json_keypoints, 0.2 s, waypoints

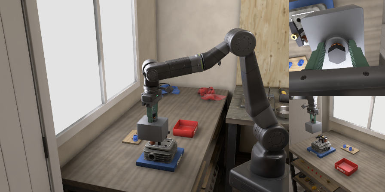R 393 389 267, 0 -1 -100, -50 86 -1, 43. Base. Camera -633 1105 785, 79 -52 -31, -56 -83 -4
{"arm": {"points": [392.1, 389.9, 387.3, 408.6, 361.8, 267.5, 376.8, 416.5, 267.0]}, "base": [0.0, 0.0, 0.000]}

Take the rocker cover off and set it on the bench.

{"arm": {"points": [373.7, 415.6, 352.5, 387.2, 392.3, 232.6, 360.5, 438.3, 232.4]}, "base": [0.1, 0.0, 0.000]}
